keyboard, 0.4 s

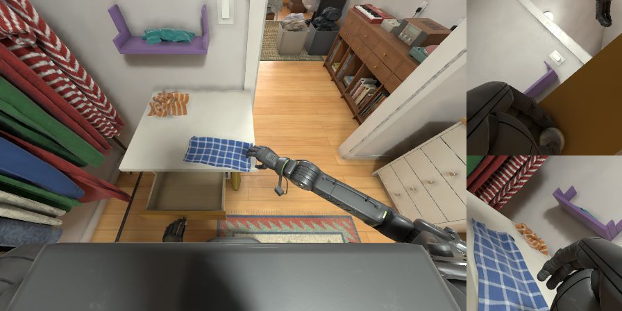R 77 523 310, -39 85 36, -63 -53 57, 41, tips 13 12 105, 18 66 105, 3 66 105, -10 66 102, -23 68 92. L -199 671 101, 10 49 87, -5 87 -49, 12, tips 14 -32 102, 18 -58 106, 3 -56 106, -10 -49 102, -23 -51 92. Base. Head 0 57. Camera 1415, 0 84 54, 100 0 0

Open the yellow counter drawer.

L> s4 x12
